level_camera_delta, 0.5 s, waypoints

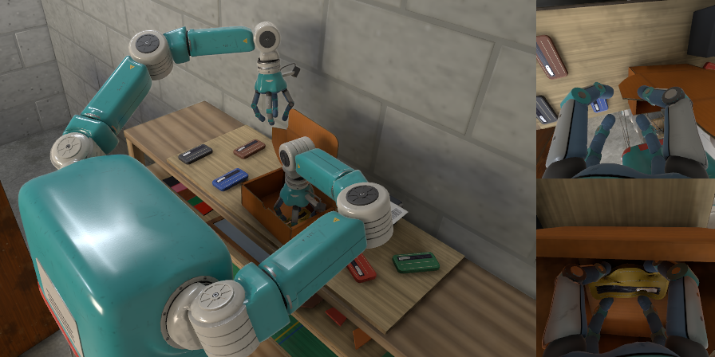R 97 819 915, 6 100 5, -99 5 15, 53, tips 0 -34 123, 39 0 123, 0 33 123, -33 0 123. L 32 631 1120, 11 98 -17, 98 -14 -15, 45, tips 0 29 123, 29 0 123, 0 -29 123, -29 0 123. Base. Camera 853, 2 60 80, 100 -3 0

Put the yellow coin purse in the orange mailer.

R500501500500500500527t500486500i509500500m500515500r485500500 L500500500t500500500i500500500m500500500r500500500
